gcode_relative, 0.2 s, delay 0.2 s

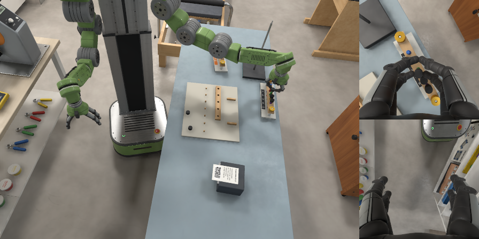R 423 -263 62, 0 0 -100, 0 100 0, 126, tips 18 -74 147, 18 74 147, -18 74 147, -18 -74 147. L 381 755 122, -22 26 -94, 76 65 0, 0, tips 18 6 146, 18 -7 146, -18 -18 146, -18 16 146. Base. Camera 1224 15 1143, -56 15 -82, 19 98 5

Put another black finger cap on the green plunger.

T2 G91 G1 X-0.8 Y0.5 Z-4.3
